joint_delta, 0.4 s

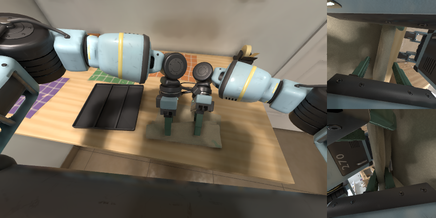R joints 111 23 -94 81 135 -107 -22, 387 -95 47, -86 7 -50, 50 -4 -87, 17. L joints 130 11 -108 90 128 -81 -24, 401 3 45, -50 -3 -87, -86 8 50, 64. Torso joints 339. Base. Head 5 55. Camera 208 6 429, 57 5 -82, 9 -100 0

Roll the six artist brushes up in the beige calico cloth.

R501501501502501500501496 L562535480638381640595500 T499
